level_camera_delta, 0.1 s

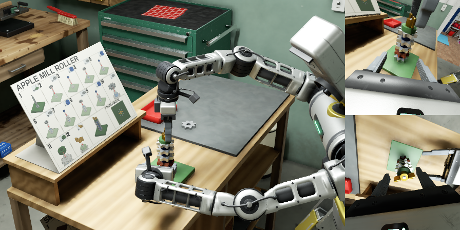R -17 827 1376, 0 100 0, -2 0 -100, 70. L -43 909 1297, 16 31 94, 99 0 -17, 80. Base. Camera 1008, 0 49 87, 100 1 0

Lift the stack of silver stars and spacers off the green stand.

R512496525500500500500 L508511542500498500500 B500500500
